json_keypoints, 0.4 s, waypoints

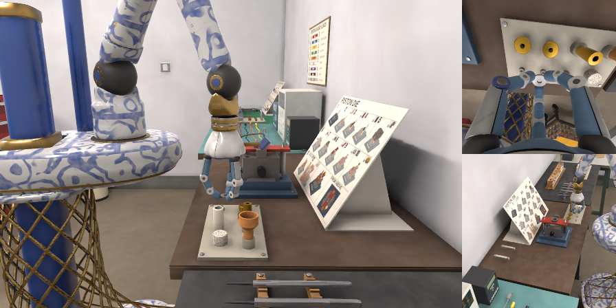R 305 -262 67, 0 0 -100, -63 -78 0, 19, tips 0 -16 147, 15 9 146, -16 10 146. Base. Camera 156 -967 337, 22 95 -24, 97 -23 -1
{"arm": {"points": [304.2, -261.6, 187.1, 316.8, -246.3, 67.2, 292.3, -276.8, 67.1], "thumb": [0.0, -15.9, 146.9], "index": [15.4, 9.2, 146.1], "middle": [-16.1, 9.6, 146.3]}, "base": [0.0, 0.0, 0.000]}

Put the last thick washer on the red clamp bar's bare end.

{"arm": {"points": [425.6, -192.6, 243.9, 428.9, -180.4, 124.0, 420.2, -202.9, 123.9], "thumb": [0.0, -11.0, 144.7], "index": [10.1, 5.6, 143.4], "middle": [-11.5, 6.3, 144.0]}, "base": [-0.2, 0.1, 0.000]}
